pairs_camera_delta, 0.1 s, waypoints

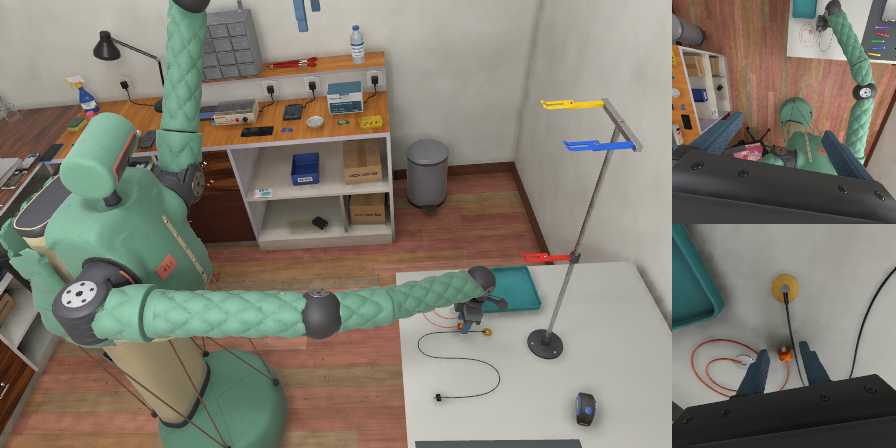R 398 311 1482, -4 72 69, -4 69 -72, 42. L -61 -481 1093, 12 72 69, -20 69 -69, 110. Camera 2033, -12 -72 -69

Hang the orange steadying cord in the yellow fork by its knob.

R: position x=+2 y=+7 z=+8 rotation rx=+0.0 ry=+0.1 rz=-0.1 | L: position x=-1 y=+0 z=+1 rotation rx=+0.0 ry=+0.0 rz=-0.1
